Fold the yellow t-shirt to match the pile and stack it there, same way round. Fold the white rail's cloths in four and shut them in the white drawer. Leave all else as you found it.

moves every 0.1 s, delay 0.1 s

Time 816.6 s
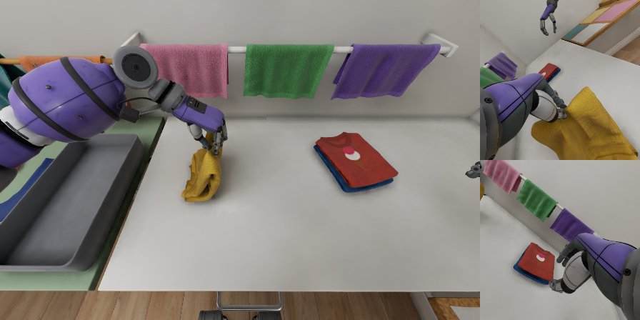C552 R610568287494594534484465592039t515520624i521574625m504574625r488574622e610532175 L483581323508600499401508507000t515461625i522447626m502452626r487453621e402548280 E500552

hold
hold
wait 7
L500498500
L498492501501500499500
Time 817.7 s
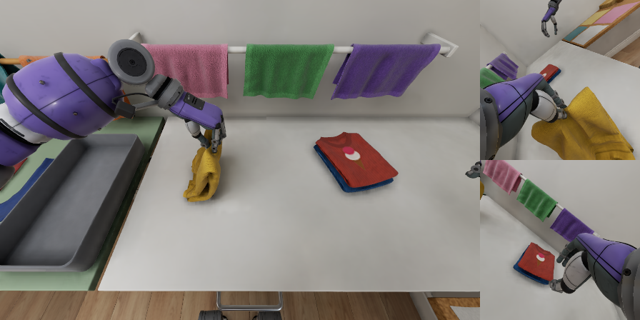C552 R610568287494594534484465592039t515520624i521574625m504574625r488574622e610532175 L483580323509600499401509507000t515461625i522447626m502452626r487453621e402547280 E500552

L496486501501500498500
L495482500500500498500
L496480500500500498500
L497478500500500497500
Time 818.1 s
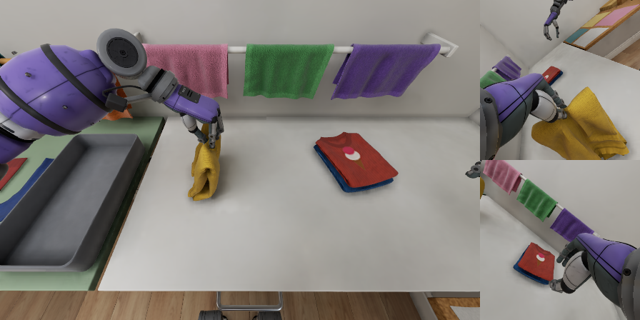C552 R610568287494594534484465592039t515520624i521574625m504574625r488574622e610532175 L481574324511599499401511507000t515461625i522447626m502452626r487453621e400545280 E500552

L497478500500501497500
L498477500500501497500
L499478501500499497500e497489500
L501479500499495496500e495490498
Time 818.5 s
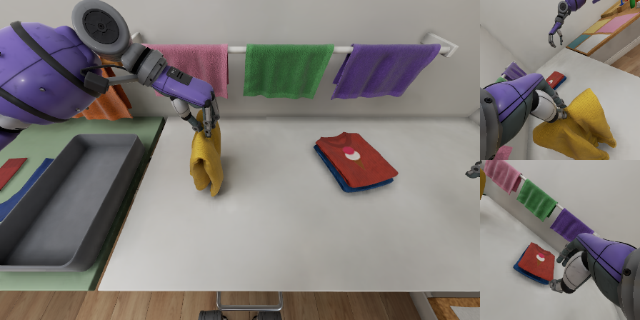C552 R610568287494594534484465592039t515520624i521574625m504574625r488574622e610532175 L481564324516599500402516507000t515461625i522447626m502452626r487453621e400542280 E500552

L503478500500491496500
L507478499500488496500
L510477499501487496500
L513481500501486496500
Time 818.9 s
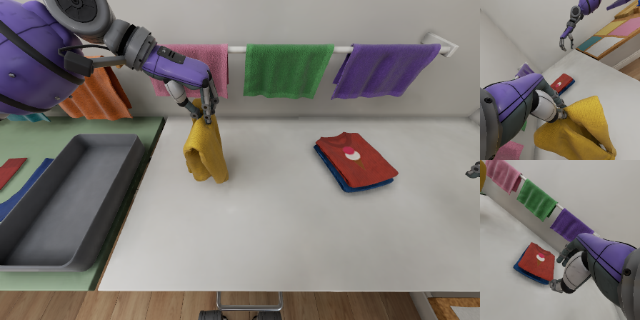C552 R610568287494594534484465592039t515520624i521574625m504574625r488574622e610532175 L483555324521598502402521494000t515461625i522447626m502452626r487453621e397539279 E500552

L514484500500485496500
L512490500500485497500
L511494500501485498500
L511497500501485498500
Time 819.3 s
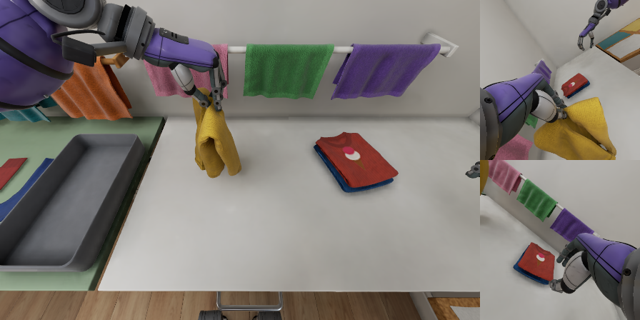C552 R610568287494594534484465592039t515520624i521574625m504574625r488574622e610532175 L489549324524597508408526471000t515461625i522447626m502452626r487453621e396536278 E500552

L511498500501485498500
L511499499501485498500
L511498499502485498500
L510498500502485498500
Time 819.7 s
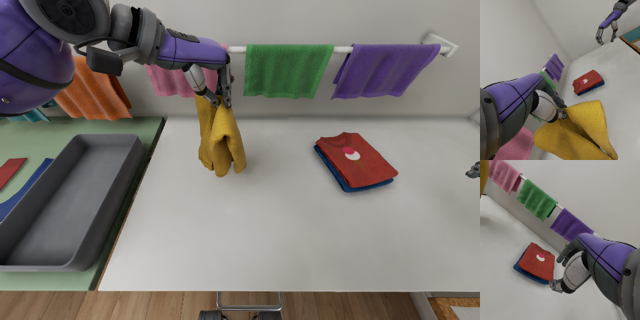C552 R610568287494594534484465592039t515520624i521574625m504574625r488574622e610532175 L493549324524596514416528454000t515461625i522447626m502452626r487453621e397535279 E500552

L510498500501486498500e504495505
L509499500500487499500
L509499500501487499500
L509499500501487498500
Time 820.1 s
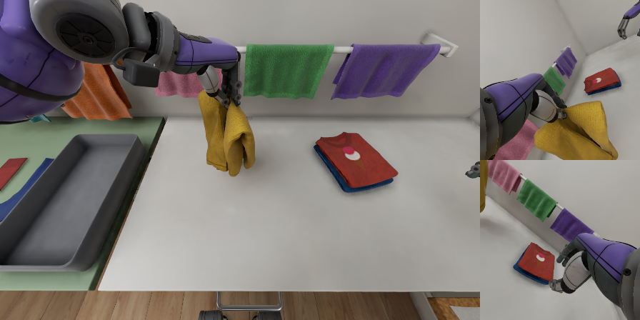C552 R610568287494594534484465592039t515520624i521574625m504574625r488574622e610532175 L497548324523595521428531438000t515461625i522447626m502452626r487453621e400534282 E500552

L508499500501488498500
L507499500501488499500
L507499500501489500500
L507500500501490500500
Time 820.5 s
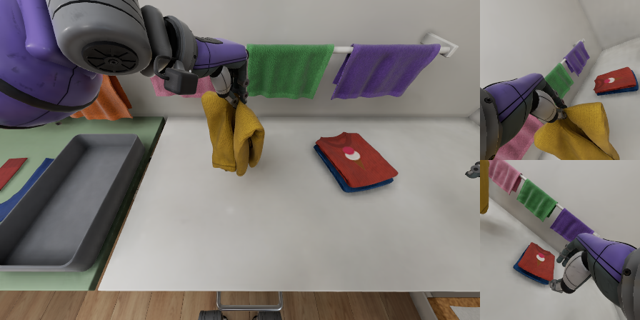C552 R610568287494594534484466592039t515520624i521574625m504574625r488574622e610532175 L501548325520594527442533426000t515461625i522447626m502452626r487453621e405534286 E500552

L506500500501491499500
L505500500500492499500
L504500499500494500500
L502500500500496500500
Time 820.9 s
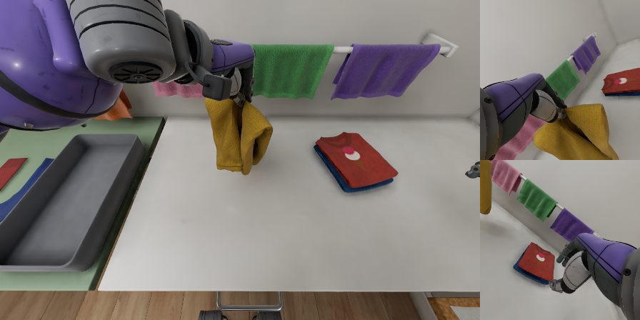C552 R610568287494594534484466592039t515520624i521574625m504574625r488574622e610532175 L503548325518594529452534419000t515461625i522447626m502452626r487453621e410534289 E500552

L501500500
hold
hold
hold
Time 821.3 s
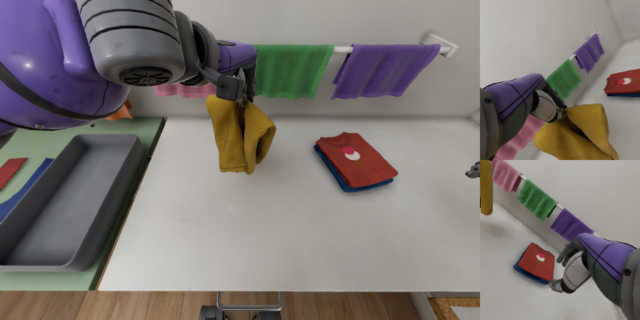C552 R610568287494594534484465592039t515520624i521574625m504574625r488574622e610532175 L503548325517594530453534419000t515461625i522447626m502452626r487453621e410534290 E500552

B500498498
B501494494
B501488489
B502481484
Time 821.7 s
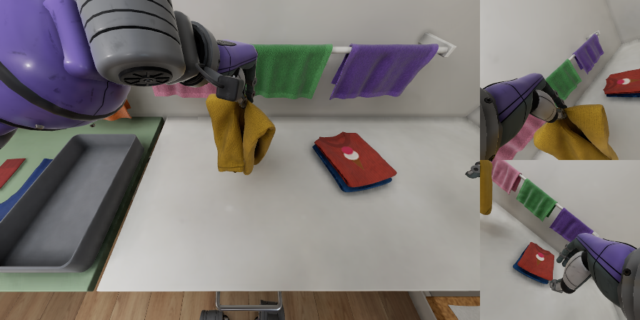C552 R611568287495594534484465592039t515520624i521574625m504574625r488574622e610532175 L503548325517594530453534419000t515461625i522447626m502452626r487453621e411534290 E500552

B502475479
B502471474
R501501500 B502468471
B503466469
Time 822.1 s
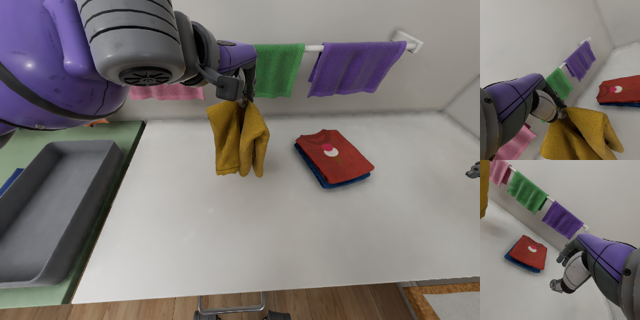C552 R610568287494594534484466592039t515520624i521574625m504574625r488574622e611532174 L503548325517594530453534419000t515461625i522447626m502452626r487453621e413534291 E500552

B503464468
B503464468
B503466470
B503469472
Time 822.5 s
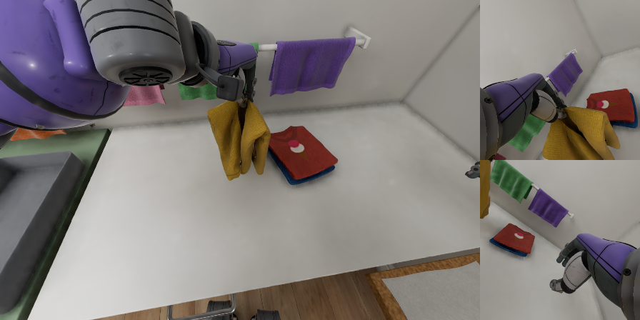C552 R610568287494594534484465592039t515520624i521574625m504574625r488574622e609532175 L503548325517594530453534419000t515461625i522447626m502452626r487453621e410534290 E500552

B502472474
B502476478
B501482484
B501488489
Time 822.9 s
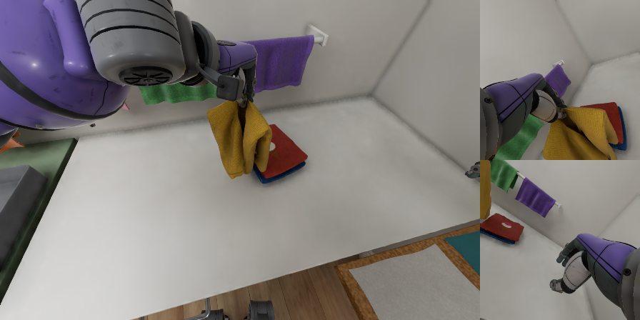C552 R610568287494594534484465592039t515520624i521574625m504574625r488574622e610532174 L503548325517594530453534419000t515461625i522447626m502452626r487453621e411534290 E500552

B501494495
hold
hold
hold
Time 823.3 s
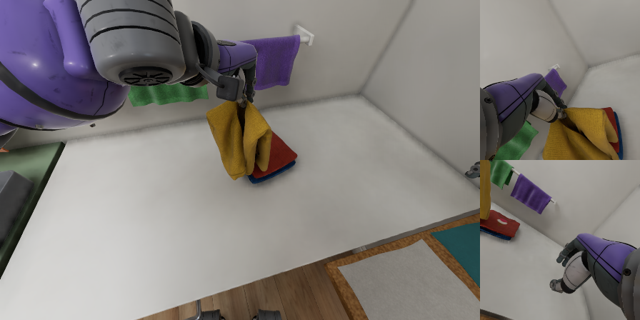C552 R610568287494594534484465592039t515520624i521574625m504574625r488574622e610532175 L503548325517594530453534419000t515461625i522447626m502452626r487453621e410534290 E500552

hold
hold
hold
hold
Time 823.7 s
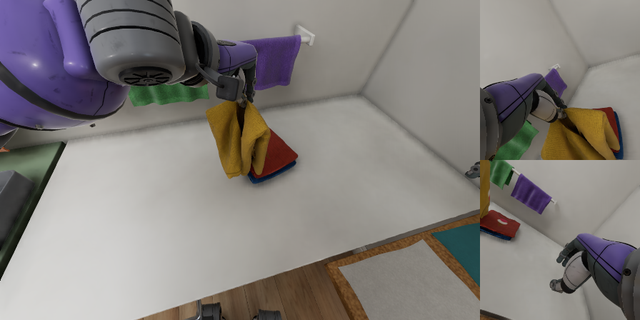C552 R610568287494594534484465592039t515520624i521574625m504574625r488574622e610532175 L503548325517594530453534419000t515461625i522447626m502452626r487453621e410534290 E500552

hold
hold
hold
hold
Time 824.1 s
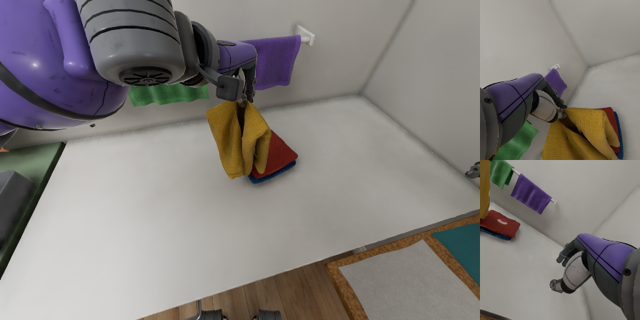C552 R610568287494594534484465592039t515520624i521574625m504574625r488574622e610532175 L503548325517594530453534419000t515461625i522447626m502452626r487453621e410534290 E500552

hold
hold
hold
L499500500
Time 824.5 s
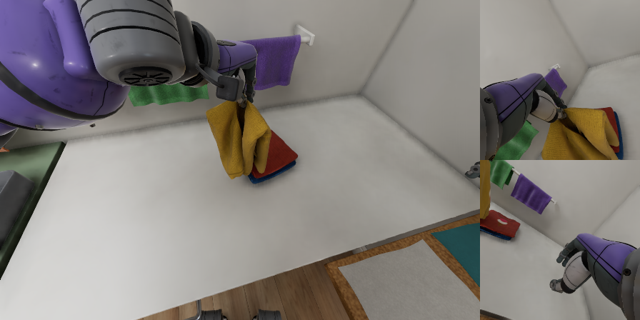C552 R610568287494594534484465592039t515520624i521574625m504574625r488574622e610532175 L503548325517594530453534419000t515461625i522447626m502452626r487453621e410534290 E500552

L495500503500498500500
L490500506499495500500
L485500508499494500500
L483500509499493501500
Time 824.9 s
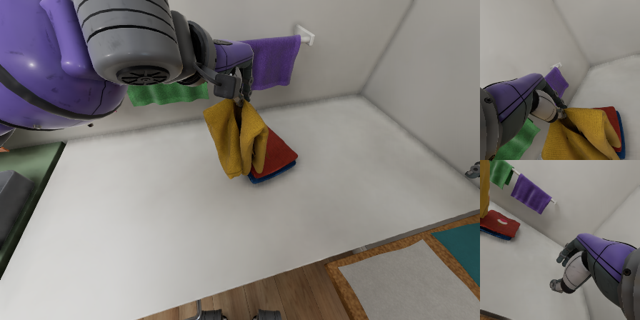C552 R610568287494594534484465592039t515520624i521574625m504574625r488574622e610532175 L500548326516594530457534416000t515461625i522447626m502452626r487453621e409534288 E500552

L482500510498492501500
L481499511498491501500
L478499512498491500500
L476500514498490500500
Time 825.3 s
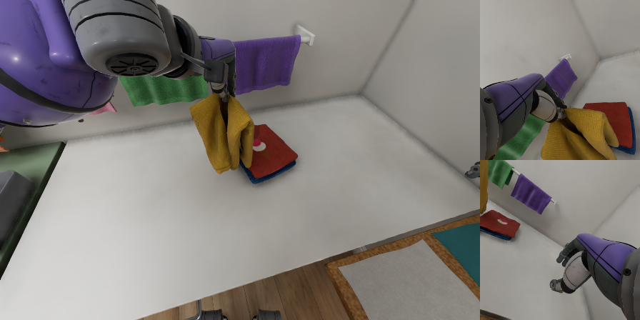C552 R610568287494594534484465592039t515520624i521574625m504574625r488574622e610532175 L492548331511595529467531411000t515461625i522447626m502452626r487453621e405533286 E500552

L476501514498489501500
L475500515498489501500e494494495
L474500515498489501500
L474500515498488501500
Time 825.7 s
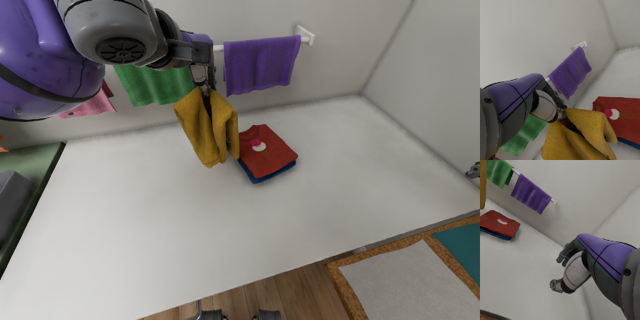C552 R610568287494594534484465592039t515520624i521574625m504574625r488574622e610532175 L481548337506596527481528406000t515461625i522447626m502452626r487453621e402532284 E500552

L474501514498488501500
L473501515498489501500
L474503514499490500500
L474505514499489500500
